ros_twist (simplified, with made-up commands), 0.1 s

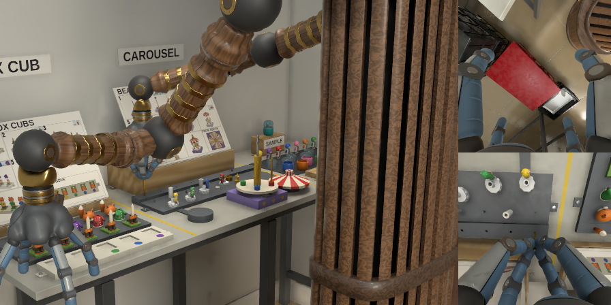R 791 59 898, 1 0 -100, 63 77 0, 0, tips 0 -10 178, 11 0 179, 0 10 179, -9 0 179. L 249 654 900, 0 0 -100, 0 -100 0, 195, tips 0 110 179, 110 0 179, 0 -110 179, -110 0 179. Base. Camera -886 1140 1487, 73 -63 -25, -65 -76 0

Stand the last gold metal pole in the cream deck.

right_twist: {linear: {x: 0.008, y: 0.004, z: 0.116}, angular: {x: 0.00, y: 0.00, z: 0.00}}
right_gripper: {position: 0.000}
right_thumb: {thumb_x: 0.000, thumb_y: 0.000, thumb_z: 0.000}
right_index: {index_x: 0.000, index_y: 0.000, index_z: 0.000}
right_middle: {middle_x: 0.000, middle_y: 0.000, middle_z: 0.000}
right_ring: {ring_x: 0.000, ring_y: 0.000, ring_z: 0.000}
left_twist: {linear: {x: 0.000, y: 0.000, z: 0.000}, angular: {x: 0.00, y: 0.00, z: 0.00}}
left_gripper: {position: 0.195}
left_thumb: {thumb_x: 0.000, thumb_y: 0.000, thumb_z: 0.000}
left_index: {index_x: 0.000, index_y: 0.000, index_z: 0.000}
left_middle: {middle_x: 0.000, middle_y: 0.000, middle_z: 0.000}
left_ring: {ring_x: 0.000, ring_y: 0.000, ring_z: 0.000}
cmd_vel: {linear: {x: 0.000, y: 0.000}, angular: {z: 0.00}}
